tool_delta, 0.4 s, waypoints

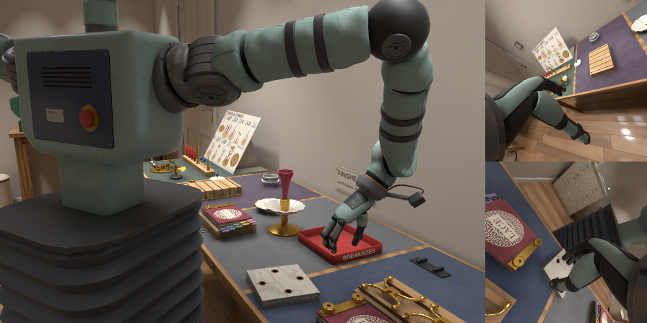R 208 349 745, -4 97 23, -92 6 -39, 41, tips 13 13 105, 17 67 105, 4 66 105. L -447 184 1335, 0 100 0, -50 0 -87, 81, tips 13 10 103, 18 -89 104, 3 -90 105. Base. Camera 1289, 0 23 97, 100 0 0

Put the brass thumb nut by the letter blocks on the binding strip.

R583496482496507432501t500500500i500500500m500500500 L500500500500500500500 B500500500
